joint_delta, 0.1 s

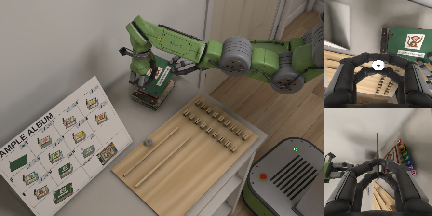R joints -45 43 -21 67 64 -25 114, 557 388 105, 44 87 -22, 10 -29 -95, 0, tips 18 -6 145, 18 6 146, -18 7 146, -18 -5 145. L joints 39 34 57 16 51 -136 122, 522 555 168, 0 0 -100, 34 -94 0, 0, tips 18 6 130, 18 -3 130, -18 -7 130, -18 5 131. Torso joints 682. Base. Camera -231 1064 1236, 47 -37 -80, -63 -78 -1

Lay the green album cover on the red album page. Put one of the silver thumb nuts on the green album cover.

R493507505469533521463500t500531478i500457465m500457465r500540467 Lt500497498i500505497m500507497r500494497 B500500500
